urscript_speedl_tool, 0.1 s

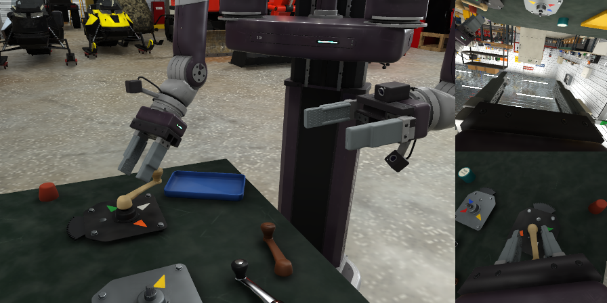R -172 307 634, -41 73 -54, -80 0 60, 42. L 145 167 487, -94 7 -32, 32 -5 -95, 94. Camera 400, 0 39 92, 100 -1 0

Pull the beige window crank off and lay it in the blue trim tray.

speedl(in_tool([0.000, 0.000, 0.000, 0.00, 0.00, 0.00]), a=5) # right
rq_move(142) # right
speedl(in_tool([0.000, 0.000, 0.000, 0.00, 0.00, 0.00]), a=5) # left
rq_move(0) # left
